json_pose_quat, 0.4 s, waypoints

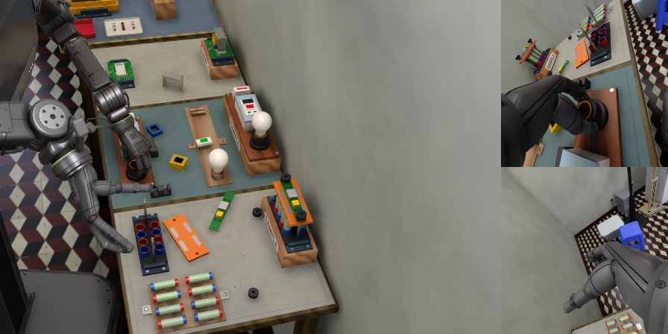R 424 -427 530, 92 0 -39, -19 -88 -43, 81, tips 13 -10 103, 18 89 104, 3 90 105, -11 90 102, -24 88 86. L 313 154 42, 0 1 -100, -76 65 0, 40, tips 10 -10 104, 20 -61 105, 5 -63 105, -8 -35 48, -18 -34 43. Base. Camera 565 -1099 1339, 3 70 -71, 100 2 6
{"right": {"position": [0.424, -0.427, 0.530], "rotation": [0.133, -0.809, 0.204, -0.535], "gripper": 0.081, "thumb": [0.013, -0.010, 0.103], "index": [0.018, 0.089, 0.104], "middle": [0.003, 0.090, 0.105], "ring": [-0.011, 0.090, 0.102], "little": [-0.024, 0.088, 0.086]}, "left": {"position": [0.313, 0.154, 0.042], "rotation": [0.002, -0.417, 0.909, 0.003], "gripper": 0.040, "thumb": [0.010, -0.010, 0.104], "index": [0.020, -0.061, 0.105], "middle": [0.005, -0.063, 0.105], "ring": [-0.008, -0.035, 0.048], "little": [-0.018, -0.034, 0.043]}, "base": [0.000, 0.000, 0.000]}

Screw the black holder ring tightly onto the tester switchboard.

{"right": {"position": [0.425, -0.429, 0.529], "rotation": [0.134, -0.809, 0.205, -0.535]}, "left": {"position": [0.314, 0.158, 0.042], "rotation": [0.000, 0.059, 0.998, 0.002], "gripper": 0.025, "thumb": [0.015, -0.035, 0.099], "index": [0.019, -0.054, 0.104], "middle": [0.005, -0.052, 0.102], "ring": [-0.008, -0.036, 0.047], "little": [-0.018, -0.035, 0.042]}}
